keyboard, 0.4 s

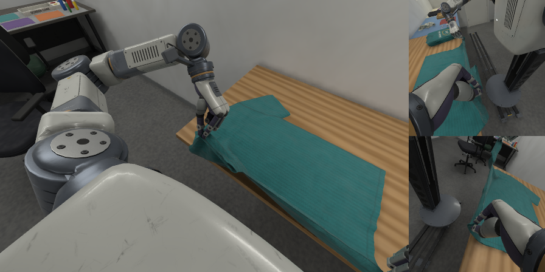R 415 459 -61, -17 96 -21, -73 2 68, 0, tips 15 40 125, 16 53 126, 6 45 63, -10 43 56, -22 42 51. L -3 343 258, -29 89 -35, -81 -4 58, 0, tips 15 -40 125, 16 -54 126, 6 -45 63, -10 -43 56, -22 -42 51. Base. Head 39 54. Camera 560, 0 81 58, 100 0 0

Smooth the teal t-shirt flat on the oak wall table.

R> d14 r3 w9 k3 e1 j2 L> d27 r13 w22 q2 j2
